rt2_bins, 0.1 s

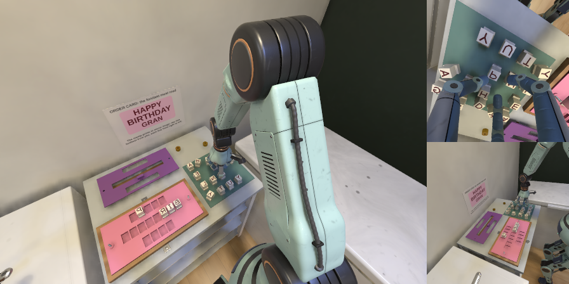R 385 -110 895, 0 1 -100, 5 100 1, 38, tips 0 -27 146, 23 13 146, -24 13 146. Base. Camera 37 165 1544, 56 -39 -73, -57 -82 0

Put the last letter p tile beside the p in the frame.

0 128 126 124 127 128 130 186 128 128 128 128 128 128 128 128 128 128 128 128
